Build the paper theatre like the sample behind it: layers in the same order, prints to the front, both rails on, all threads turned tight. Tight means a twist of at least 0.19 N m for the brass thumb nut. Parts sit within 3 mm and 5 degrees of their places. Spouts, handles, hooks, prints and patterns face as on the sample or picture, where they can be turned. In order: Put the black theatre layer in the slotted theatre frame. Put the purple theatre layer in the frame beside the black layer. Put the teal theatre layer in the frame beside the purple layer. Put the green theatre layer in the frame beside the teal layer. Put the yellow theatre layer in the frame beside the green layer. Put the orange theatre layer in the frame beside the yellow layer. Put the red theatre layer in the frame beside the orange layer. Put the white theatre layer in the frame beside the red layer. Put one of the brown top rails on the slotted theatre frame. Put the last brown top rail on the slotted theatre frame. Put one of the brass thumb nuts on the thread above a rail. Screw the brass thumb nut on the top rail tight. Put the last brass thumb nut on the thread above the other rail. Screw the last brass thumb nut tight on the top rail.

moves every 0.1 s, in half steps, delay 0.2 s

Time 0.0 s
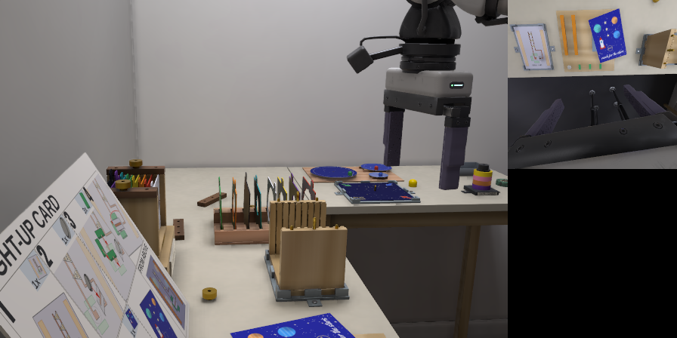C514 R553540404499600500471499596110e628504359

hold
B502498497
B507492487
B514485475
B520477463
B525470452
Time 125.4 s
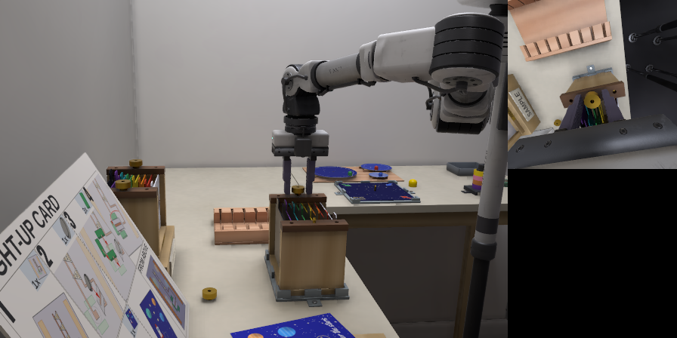C514 R524576506498600501600502509036e576502432

hold
hold
hold
R500500500500516500500
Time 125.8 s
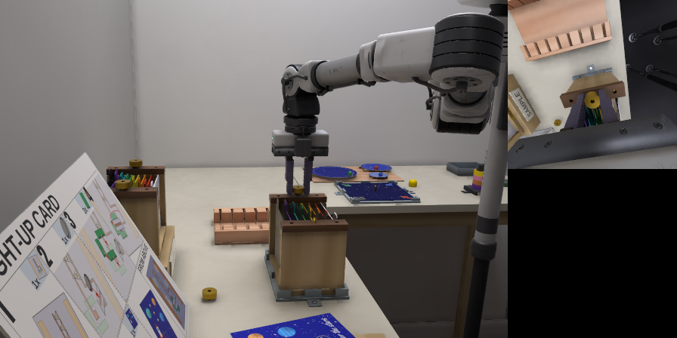C514 R524576506498600501600502509025e576502432

R500500500500542500500
R500500500500568500500
R500500500500592500500
R500500500500608500500
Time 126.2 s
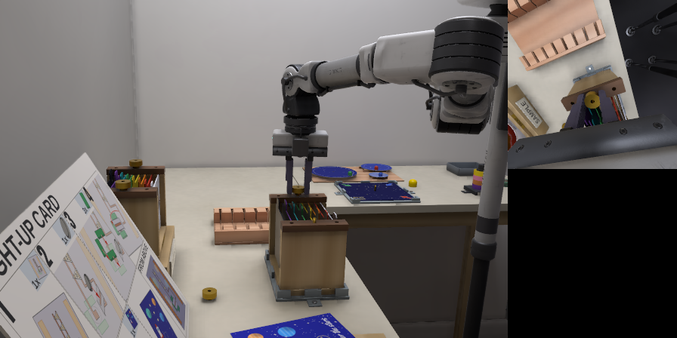C514 R525576506499600501596502471025e576504431

R500500500500612500500
R498500501498612501500
R498500501499612503500e494534494
R498500501501612502500
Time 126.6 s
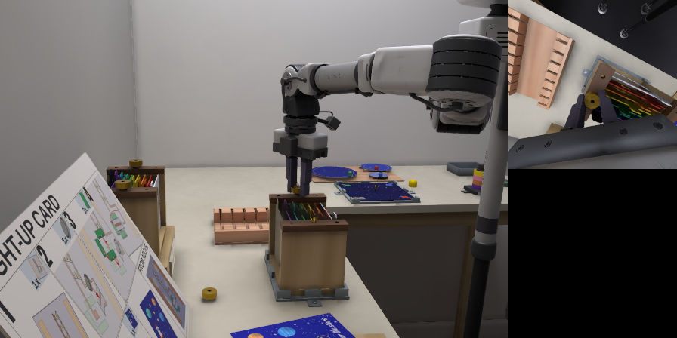C514 R525576506499600501552501415025e575510430

R498500501500612500500
R498500501500612500500
R498500501501612502500
R498500501501610502500
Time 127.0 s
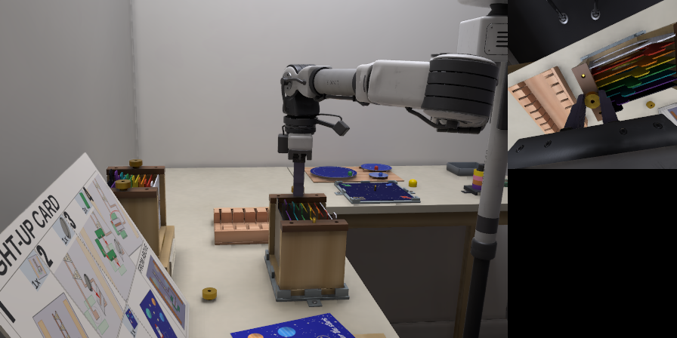C514 R525576506499600500472500404025e574516429

R498500504500610500500
R498500504500612500500
R499500503501612502500
R499500503501612502500
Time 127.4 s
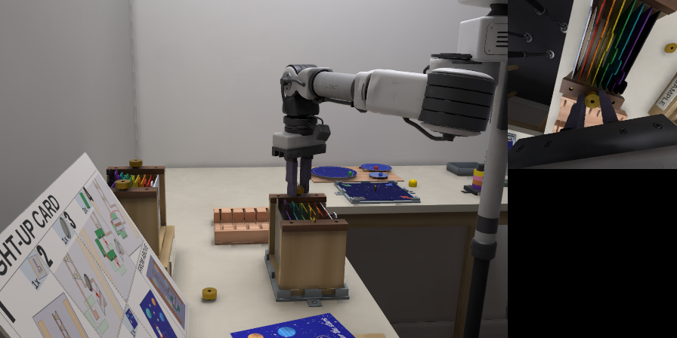C514 R525576506499600500410499456025e573520429

R499500503500612500500
R499500503500612500500e494524501
R499500503501612502500
R499500503501612502500
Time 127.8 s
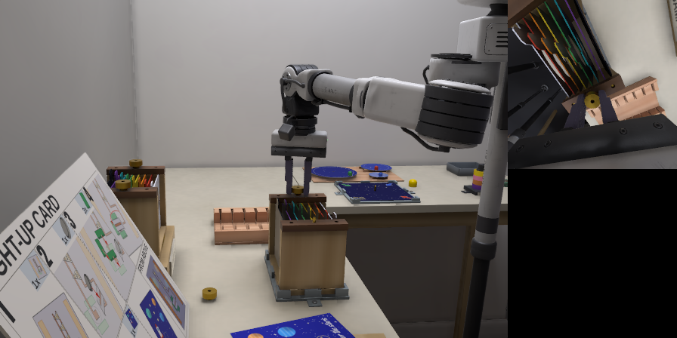C514 R524576506499600500407499536025e572525429

R500500504501612502500
R500500504501612502500
R502500503500614500500
R501500502501614502500
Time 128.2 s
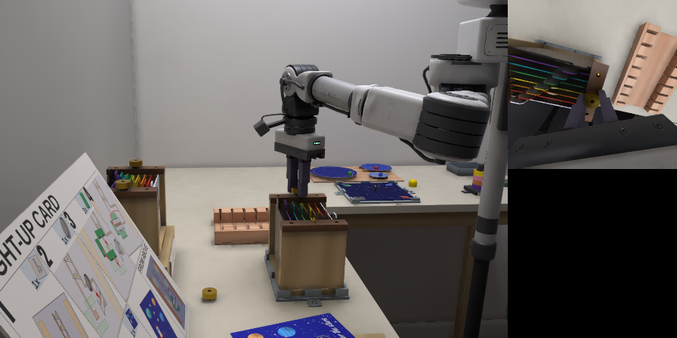C514 R524576506499600501464499593025e572529429

R501500502501612502500
R501500502500600500500
R501500502500584500500
R501500502500556500500
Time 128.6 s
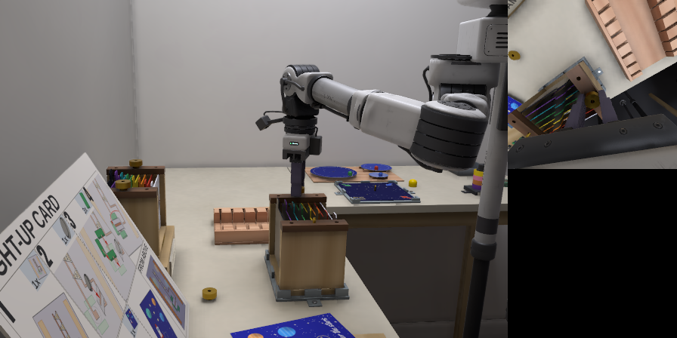C514 R524576506499600501550500587025e571532429

R501500502500526500500
hold
hold
R500500500500498500511
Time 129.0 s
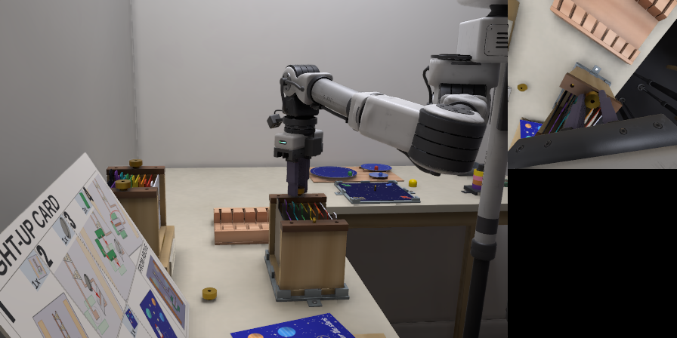C514 R524576506499600501565500576025e571533429

hold
hold
hold
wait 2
R500500500500496500500
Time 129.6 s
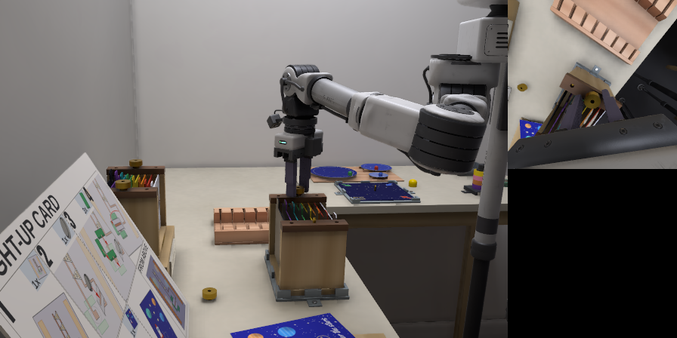C514 R524576506499600501564500577036e571533429

R500500500500474500500
R500500500500446500500
R500500500500416500500
R500500500500398500500e501492497
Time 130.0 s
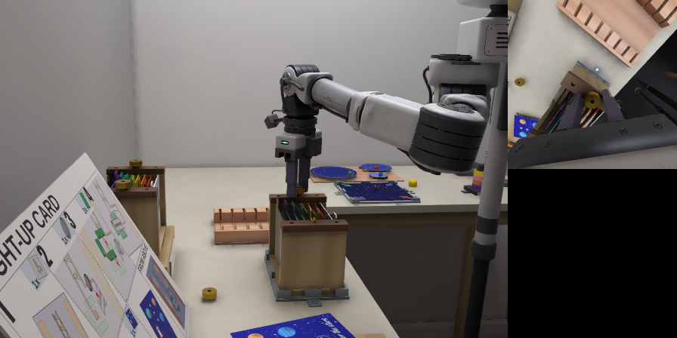C514 R524576506499600501548500588036e571532429

R500500500500390500500
R500500500502388499500
R500500500502388499500
R500500500500388500500
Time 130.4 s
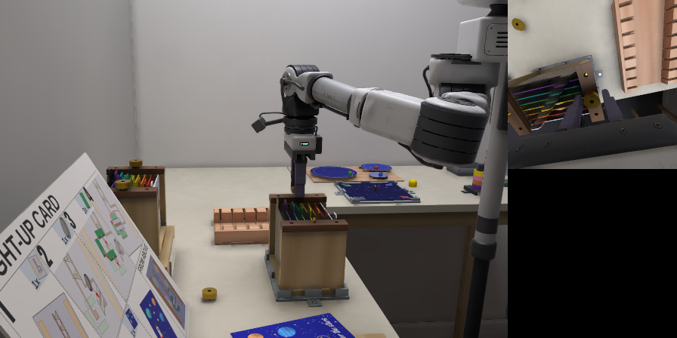C514 R524576506499600501471499596036e572529429

R500500500500388500500e503490498
R500500500500390500500
R500500500500390500500
R500500500500388500500
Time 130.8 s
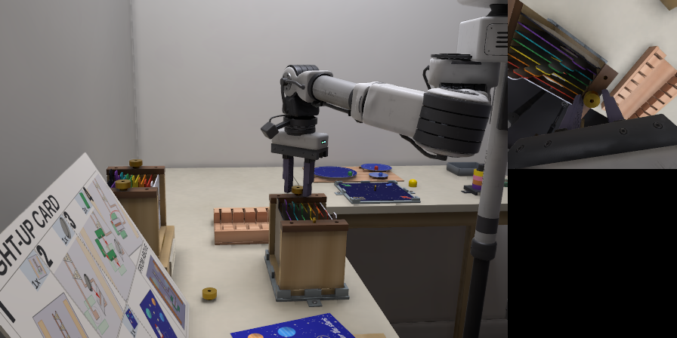C514 R524576506499600501410499543036e572526429

R500500500502388499500
R500500500502388499500
R500498500500388500500e503484501
R500498500500388500500
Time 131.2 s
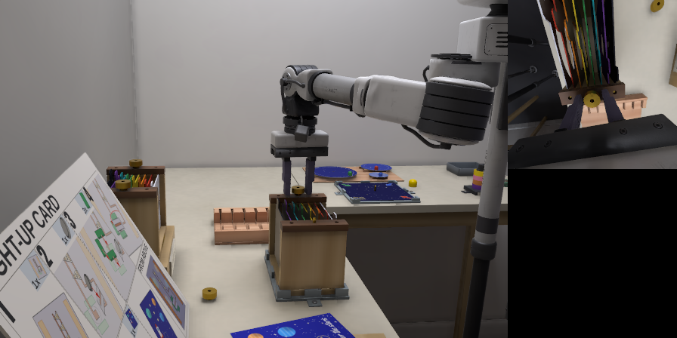C514 R524576506499600501408500462036e573521429

R501500502500388500500
R500500500500388500500
R500500500500390500500
R500500500500388500500e503484501
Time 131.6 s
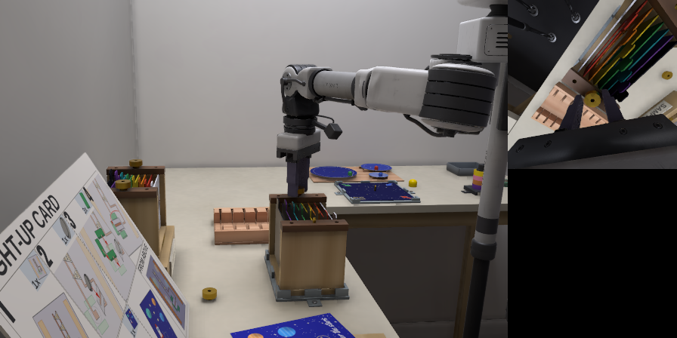C514 R524576506499600501476500403036e573516429

R500500500500388500500
R500500500500388500500
R500500500500388500500
R500500500502388499500
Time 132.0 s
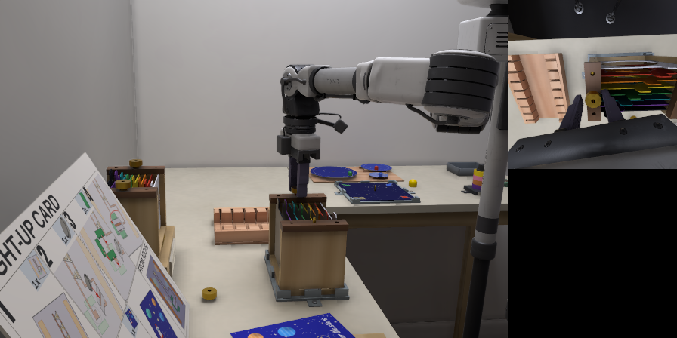C514 R524576506499600501547501412036e574512430

R502500499502388499500
R499500498500392500500e504474507
R500500500500408500500
R500500500500430500500
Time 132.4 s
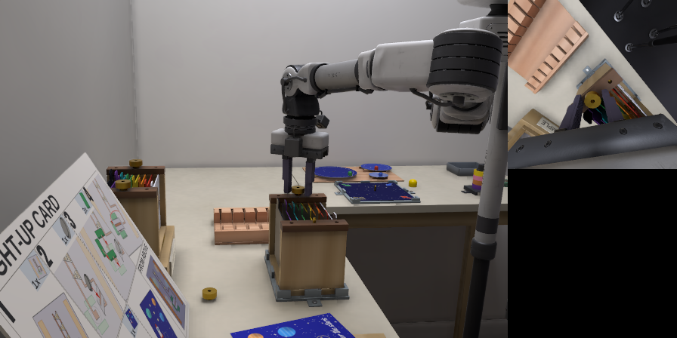C514 R524576506499600501597502475036e575505431

R500500500500460500500
hold
hold
hold
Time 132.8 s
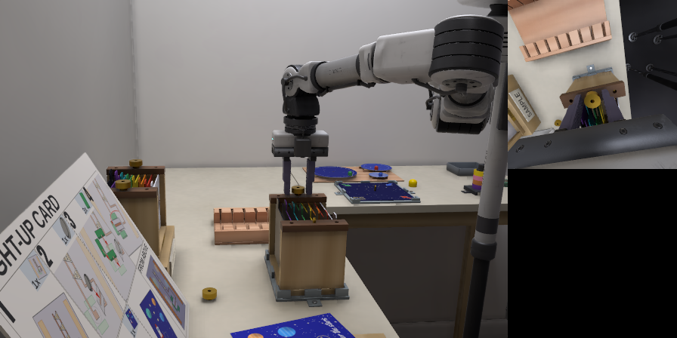C514 R524576506498600501600501508036e576502432

R500500500500500500465
hold
hold
hold
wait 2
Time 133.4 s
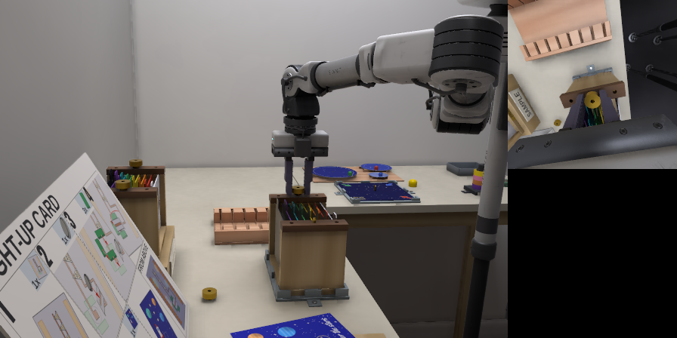C514 R524576506498600501600501509025e576502432

R500500500500514500500
R500500500500542500500
R500500500500570500500
R500500500500594500500
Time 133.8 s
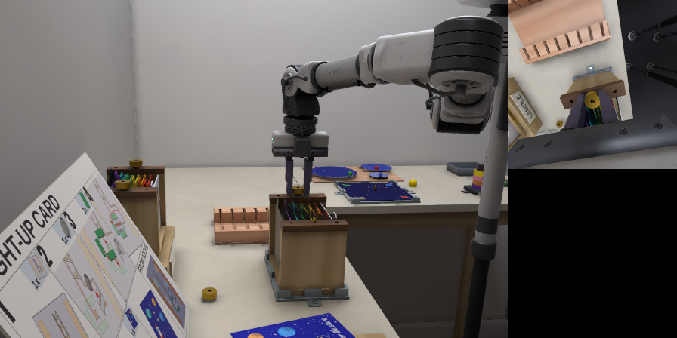C514 R524576506499600501600501494025e576503431

R500500500500606500500e495534491
R500500500500610500500
R500500500500612500500
R498500501501612502500
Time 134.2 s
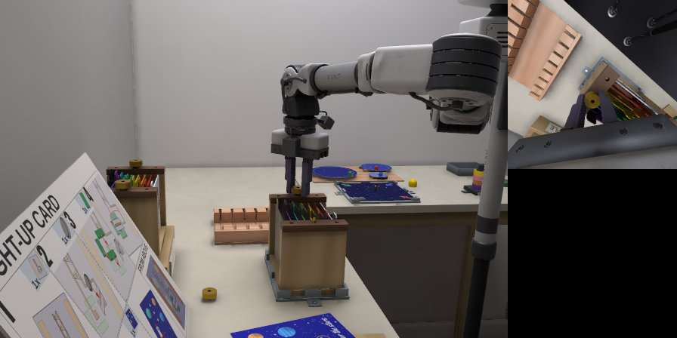C514 R525576506499600501569501428025e575510430

R498500501501612502500
R498500501501612502500
R498500501501612502500
R499500503501612502500
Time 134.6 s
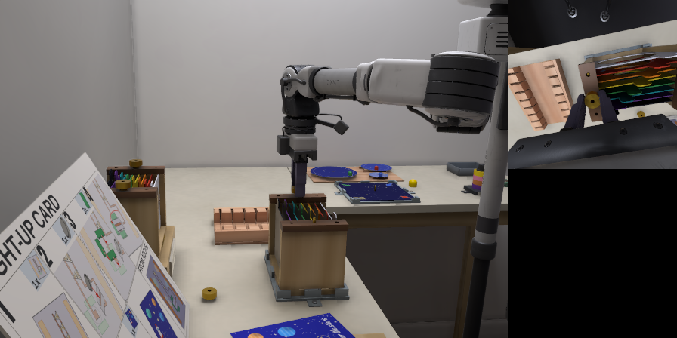C514 R525576506499600501483501402025e574515429

R499500503501612502500
R499500503501612502500
R499500503501612502500e498530497
R499500503501612502500
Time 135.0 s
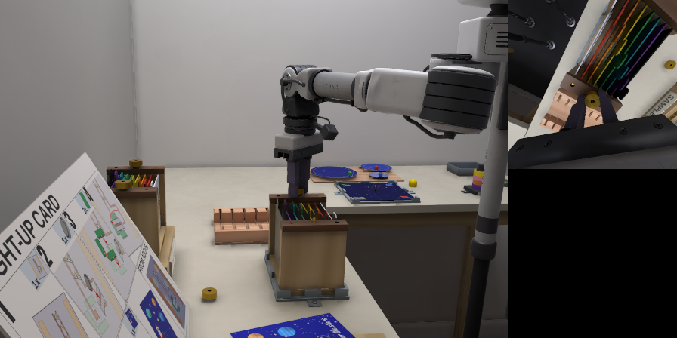C514 R525576506499600501421500438025e573520429

R499500503501612502500
R499500503501612502500
R499500503501612502500
R499500503501612502500
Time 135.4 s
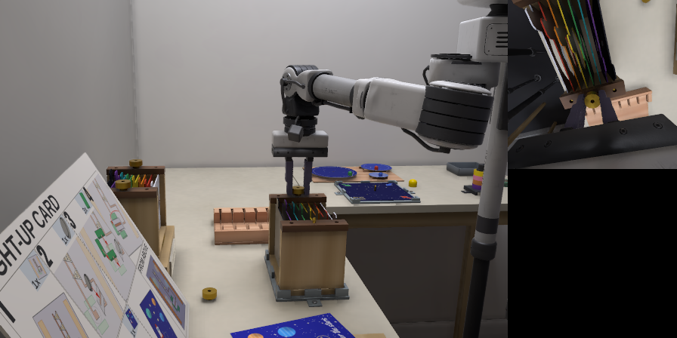C514 R524577506499600501401499517025e572525428

R500500504501612502500
R500500504501612502500
R499500503501612502500
R501500502501612502500
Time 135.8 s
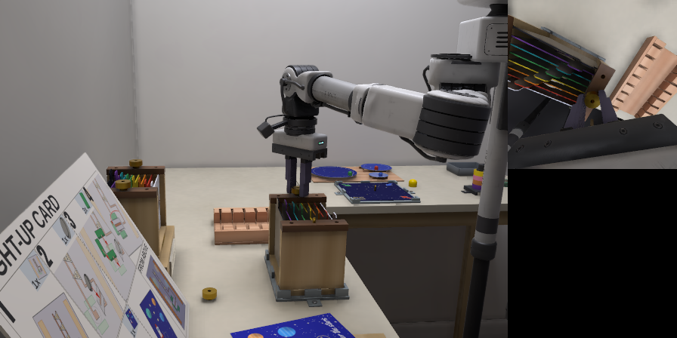C514 R524577506499600501446499584025e572528429

R501500502501612502500
R501500502501612502500
R501500502500602500500
R501500502500584500500
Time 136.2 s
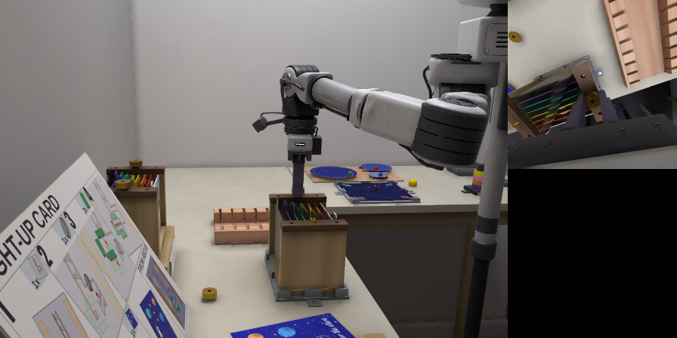C514 R524577506499600501526500597025e571531429

R501500502500556500500
R501500502500526500500
hold
hold
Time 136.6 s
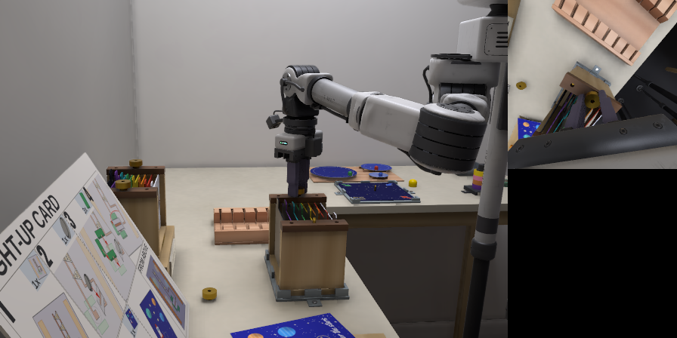C514 R524577506499600501565500576025e571532429

R501500502500498500511
hold
hold
hold
R500500500500496500500
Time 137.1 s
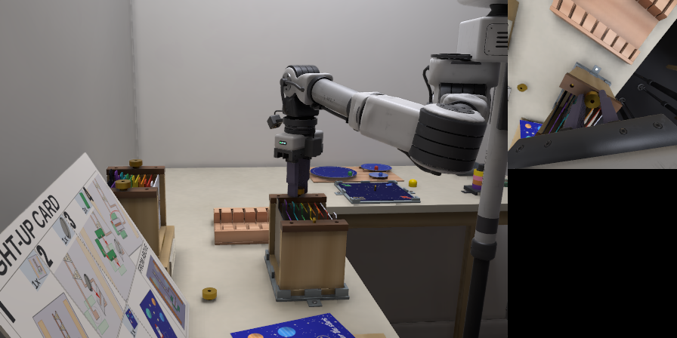C514 R525577506499600501565500576036e571532429

R499500498500472500500e500504500
R499500498500444500500
R500500500500418500500
R500500500500398500500
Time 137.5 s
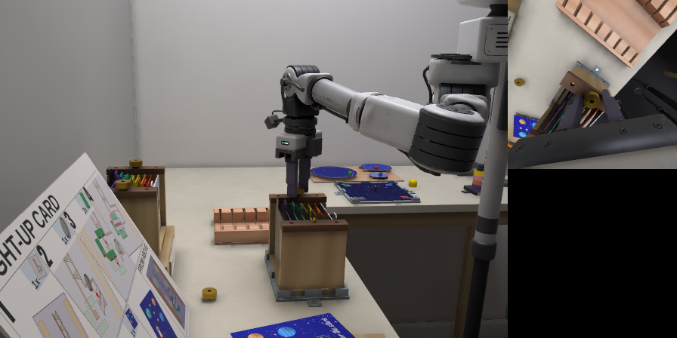C514 R524577506499600501547500588036e571533429

R500500500502390499500
R500500500502388499500e505488497
R500500500500388500500
R500500500500388500500
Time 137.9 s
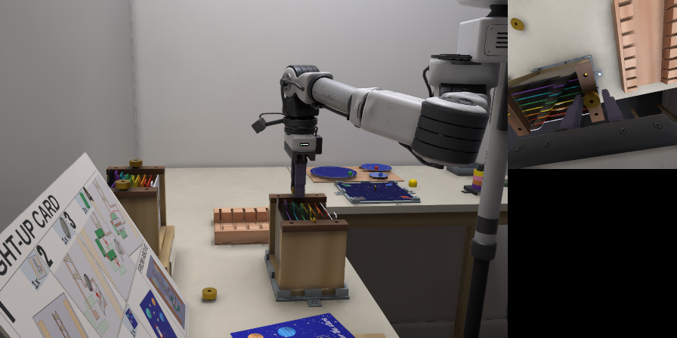C514 R524577506499600501471499596036e572529429

R500500500500388500500e502492499
R500500500500388500500
R500500500500390500500
R500500500502390499500
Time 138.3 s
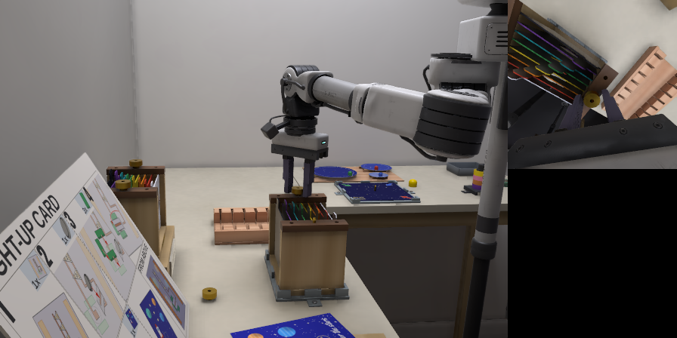C514 R524577506499600501409498542036e572526429

R500500500502388499500
R500498500500388500500
R500498500500388500500
R500500500500388500500
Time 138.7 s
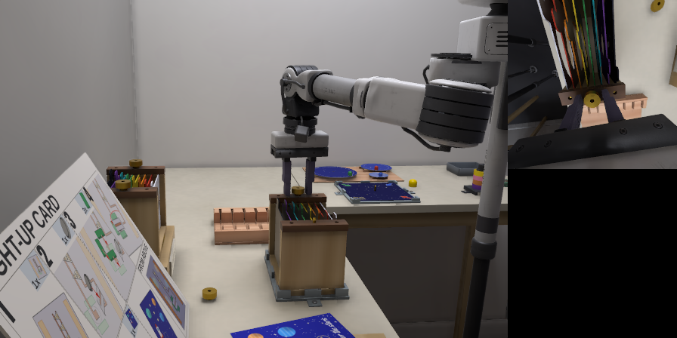C514 R524577506499600501408499462036e573522429

R500502500500388500500e503486501
R500500500500388500500
R500500500502388499500
R500500500502388499500
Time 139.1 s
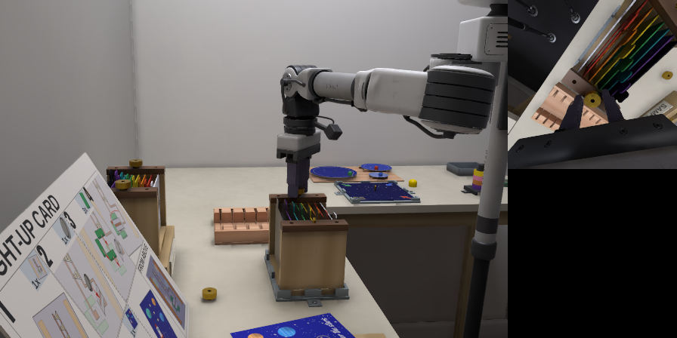C514 R524577506499600501467500406036e573518429

R500500500500388500500
R500500500500390500500e504478502
R500500500500390500500
R500500500500388500500
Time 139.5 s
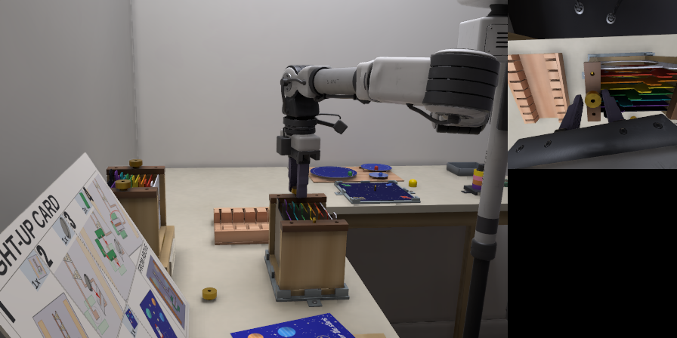C514 R524577506499600501547502412036e574512430

R500500500500388500500
R500500500502392499500e504476507
R500500500502406499500
R502500499500428500500
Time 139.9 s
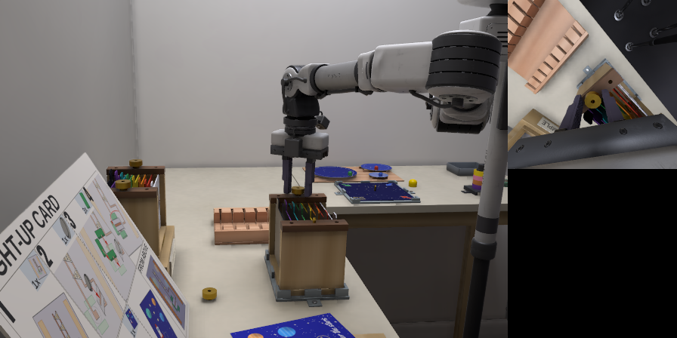C514 R524577506498600501597502475036e575506431

R500500500500460500500
hold
hold
hold
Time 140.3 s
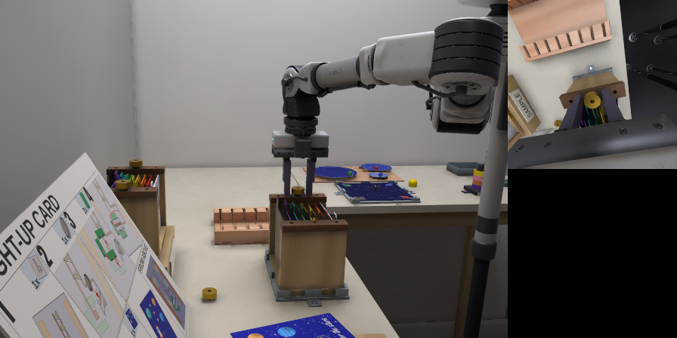C514 R524577506498600501600502509036e576503431

R500498500500500500465
hold
R500500500
hold
hold
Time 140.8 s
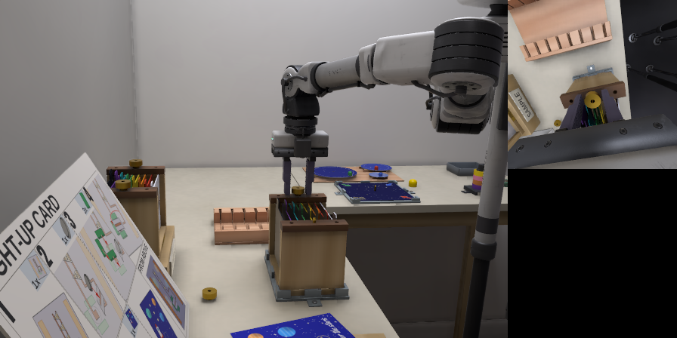C514 R524576506498600501600501509025e576503432

hold
R500500500500516500500
R500500500500542500500e497520495
R500500500500570500500
R500500500500592500500
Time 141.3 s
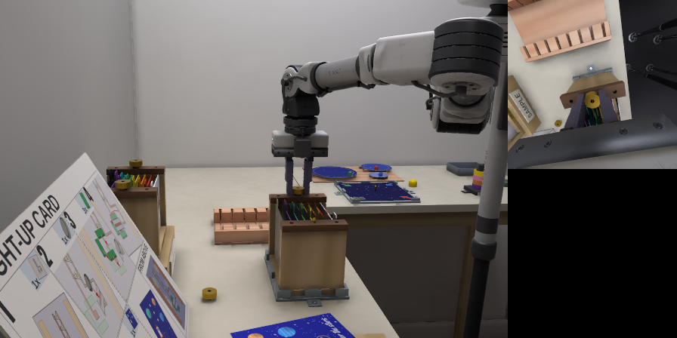C514 R524576506499600501600501500025e575505431

R500500500498606501500
R500500500498612501500
R498500501500612500500
R498500501501612502500
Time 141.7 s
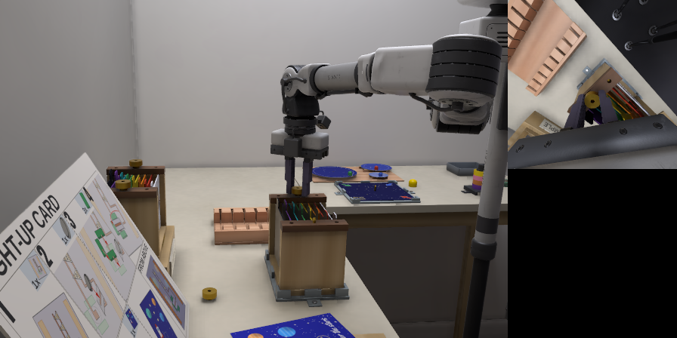C514 R525576506499600501576501435025e574510430

R498500501501612502500
R498500501501612502500
R498500501501612502500
R499500503501612502500
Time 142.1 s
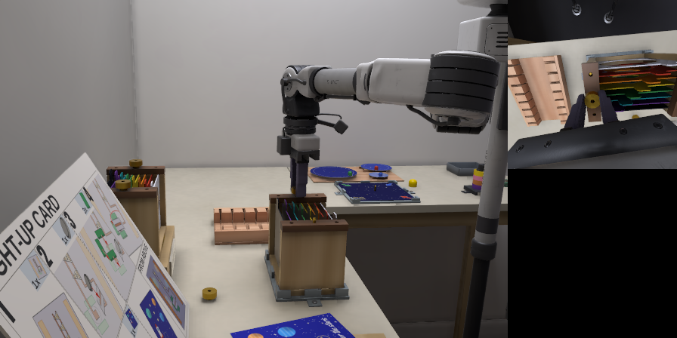C514 R525577506499600501503501400025e574515429

R499500503501612502500e496530498
R499500503501612502500
R499500503501612502500
R499500503501612502500
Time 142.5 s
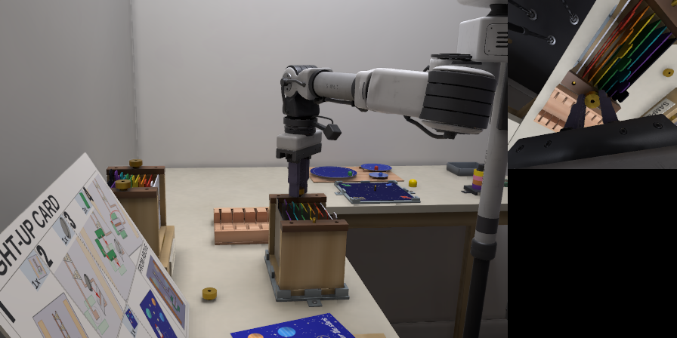C514 R525577506499600501428500431025e573521428

R499500503500612500500
R500500504500612500500
R500500504501612502500
R499500503501612502500
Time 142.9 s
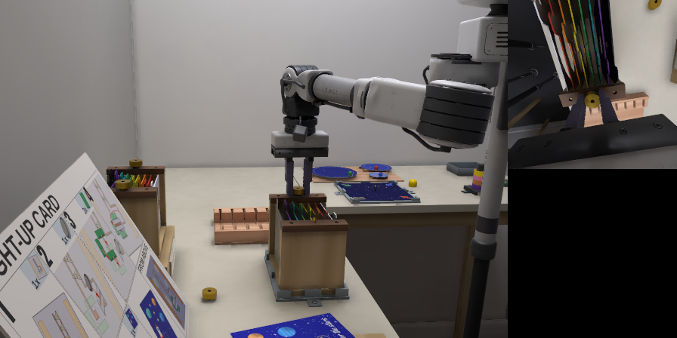C514 R524577506499600500401499517025e572525428

R499500503501612502500
R500500504500612500500
R500500504500612500500
R502500503501612502500
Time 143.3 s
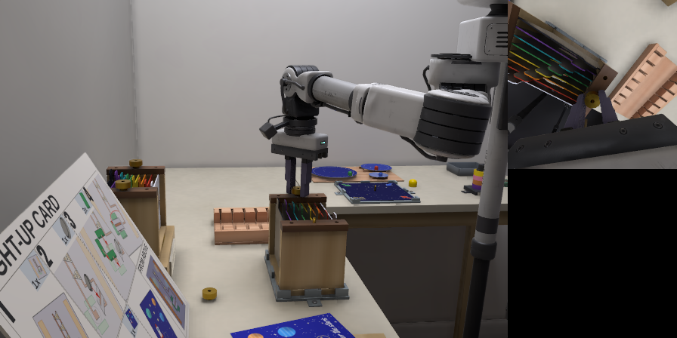C514 R524577506499600501438499578025e572528429

R501500502501612502500
R501500502500612500500
R501500502500602500500
R501500502500584500500
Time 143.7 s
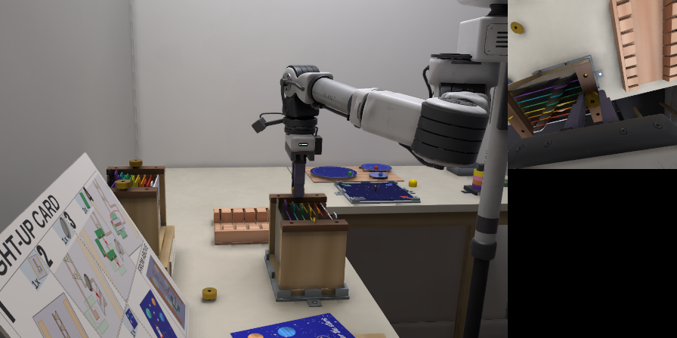C514 R524577506499600501516500599025e571531429

R501500502500556500500
R501500502500524500500
R501500502500506500500
hold
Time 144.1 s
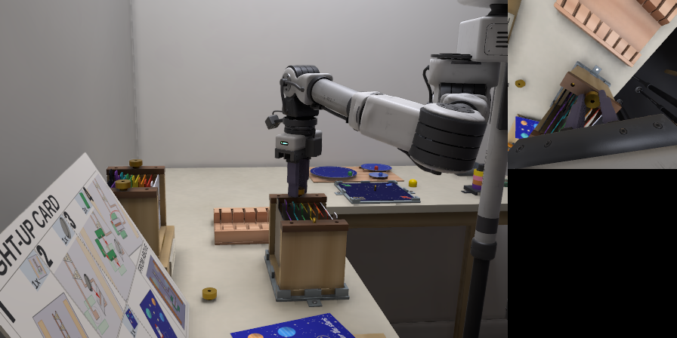C514 R524577506499600501564500577025e571532429

hold
R501500502500500500511
hold
hold
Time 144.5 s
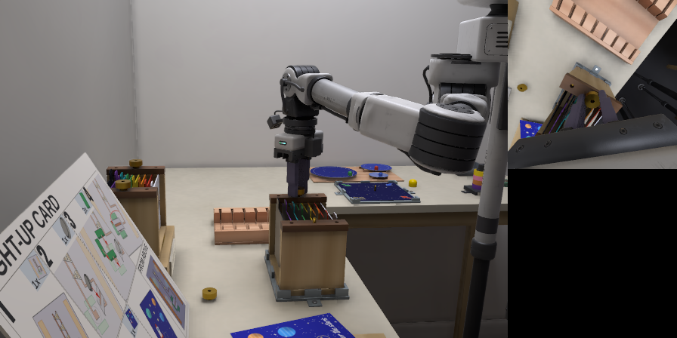C514 R524577506499600501565500576025e571532429

hold
hold
hold
R499500498500482500500e500508500
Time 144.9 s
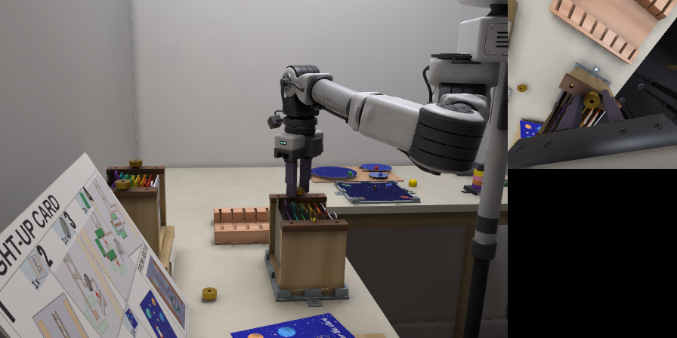C514 R525577506499600501565500576036e571532429

R499500498500454500500
R500500500500426500500
R500500500500404500500
R500500500500392500500
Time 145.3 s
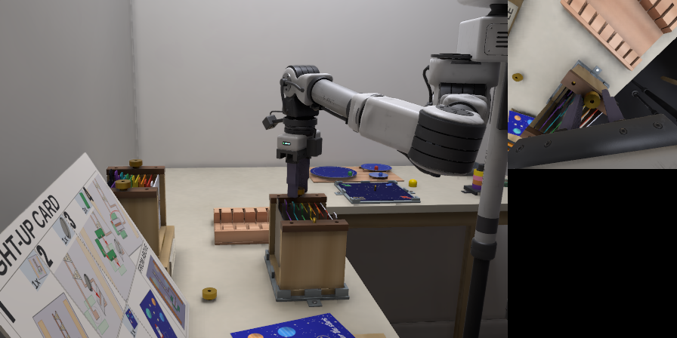C514 R524577506499600501530500596036e571532429

R500500500502388499500
R500500500502388499500
R500500500500388500500e502492499
R500500500500388500500
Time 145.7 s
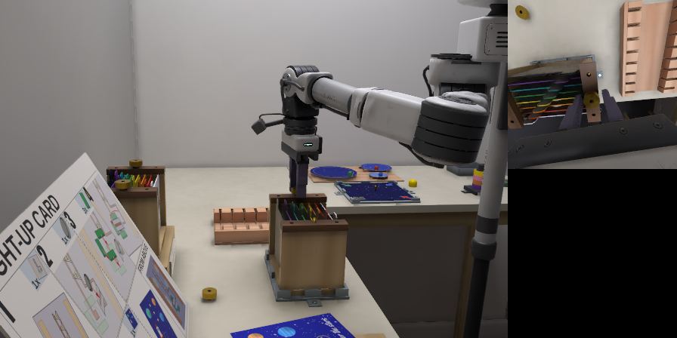C514 R524577506499600501449499586036e572529429

R500500500500390500500
R500500500500390500500
R500500500500388500500
R500500500502388499500
